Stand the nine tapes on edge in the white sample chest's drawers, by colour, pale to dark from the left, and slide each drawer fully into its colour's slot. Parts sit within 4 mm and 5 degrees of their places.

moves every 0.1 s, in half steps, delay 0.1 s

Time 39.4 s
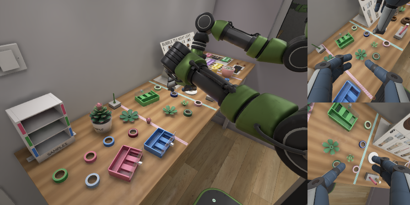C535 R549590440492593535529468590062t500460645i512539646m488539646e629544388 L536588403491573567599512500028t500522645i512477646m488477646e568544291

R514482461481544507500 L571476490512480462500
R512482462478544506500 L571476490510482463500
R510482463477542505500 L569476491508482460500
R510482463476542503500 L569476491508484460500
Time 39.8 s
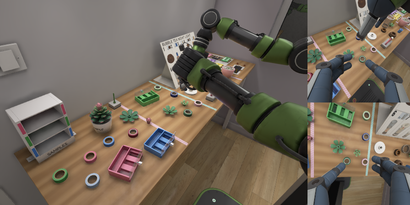C535 R551587433496597525552480583062t500460645i512539646m488539646e632544386 L548584402499570571599490512031t500524646i512476647m488476647e571542284

R512482465476542503500 L567476490506486459500
R512482465476540503500 L567478490503486458500
R511482468476538503500 L563476492502488461500
R510484470475536501500 L559480493502490464500
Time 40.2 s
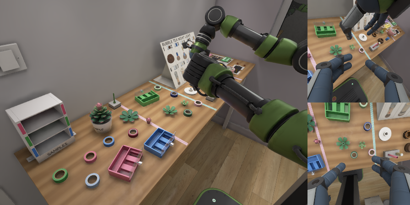C535 R552584427499599512571492570062t500460645i512539646m488539646e634544384 L559580401509568573592467520031t500524646i512476647m488476647e572541278

R508488474479530501500 L547484493500492469500
R506490480484522500500 L536488494500494477500
R506494487488514500500 L523492495501496486500
R505496492 L514494496500500493500
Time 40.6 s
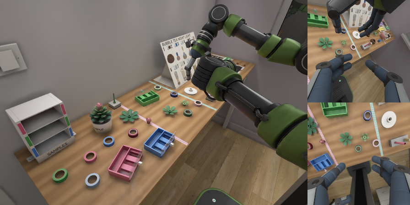C535 R553583424500600502580499560062t500460645i512539646m488539646e635544383 L566578400516566573586454523031t500524646i512476647m488476647e572540275

R502498496 L506498499
hold
hold
hold
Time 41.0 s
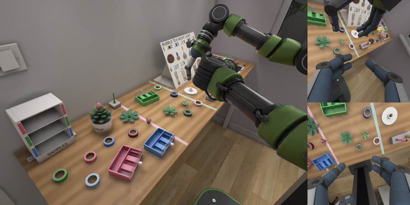C535 R554582423500600500581500558062t500460645i512539646m488539646e636544383 L567577400517566573585452523031t500524646i512476647m488476647e572540274

hold
hold
R503498498 L502498496
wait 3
L502500499
R502506499e502508499 L502506499e499508498
R502518499e502520499 L502520499e499520498
